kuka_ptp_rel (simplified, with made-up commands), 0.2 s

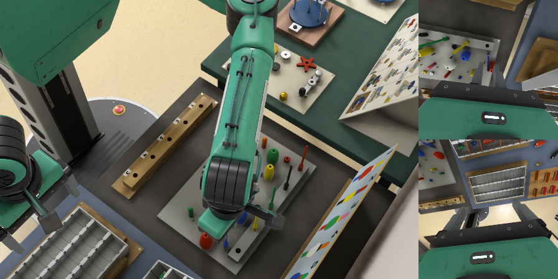R joints 113 68 -88 119 -71 106 -126, 452 -343 1062, 0 0 -100, 0 -100 0, 110. L joints 90 -4 -93 60 91 -88 64, 652 -123 874, 0 1 -100, 0 -100 -1, 23. Torso joints 542. Base. Camera 858 -423 1797, -33 41 -85, 79 61 -2

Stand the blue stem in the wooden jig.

L: PTP_REL {A1 -1.80, A2 -0.20, A3 -0.59, A4 -0.43, A5 -1.30, A6 1.29, A7 -0.14}
